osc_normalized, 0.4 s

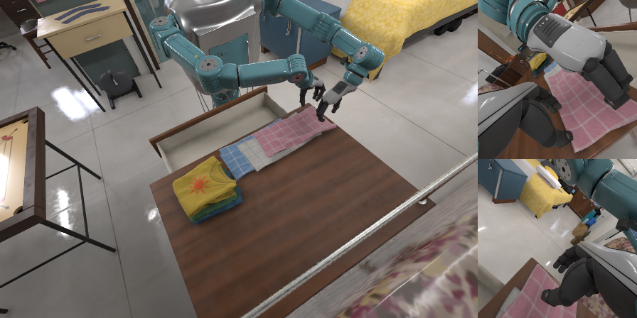R 554 146 801, -1 0 -100, 0 100 0, 48, tips 15 16 125, 21 78 125, 4 78 126. L 654 148 800, 0 0 -100, 0 100 0, 47, tips 15 -16 124, 21 -78 125, 5 -78 125. Base. Camera 1067 -408 1430, -55 21 -81, 51 85 -12

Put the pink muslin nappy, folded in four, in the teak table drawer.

[0.000, 0.000, 0.000, 0.000, 0.000, 0.000, 0.01, 0.000, 0.000, 0.000, 0.000, 0.000, 0.000, 0.000, 0.000, 0.000, 0.000, 0.000, 0.000, 0.000, 0.000, 0.000, 0.01, 0.000, 0.000, 0.000, 0.000, 0.000, 0.000, 0.000, 0.000, 0.000, 0.089, 0.006, 0.000]
